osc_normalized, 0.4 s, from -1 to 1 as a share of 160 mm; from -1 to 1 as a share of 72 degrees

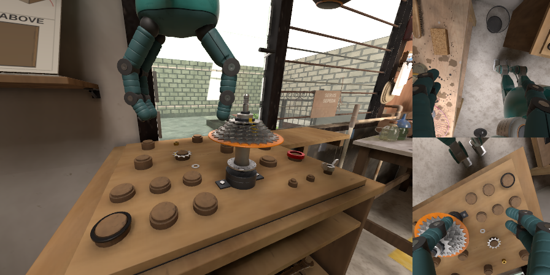R 361 -114 165, 0 1 -100, 54 84 1, 84, tips 0 -54 146, 12 46 146, -12 47 147. L 301 367 361, 0 0 -100, 0 -100 0, 126, tips 0 75 145, 12 -74 147, -12 -74 147. Base. Head -30 16. Camera 179 -46 179, 83 -48 -27, -50 -87 0

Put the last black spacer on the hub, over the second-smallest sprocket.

[-0.019, 0.428, -0.439, -0.008, 0.003, -0.103, 0.10, 0.000, 0.069, -0.038, 0.000, -0.054, -0.071, 0.000, -0.073, -0.087, 0.000, 0.000, 0.000, 0.000, 0.000, 0.000, -1.00, 0.000, 0.000, 0.000, 0.000, 0.000, 0.000, 0.000, 0.000, 0.000, 0.000, 0.000, 0.000, 0.000, 0.000]
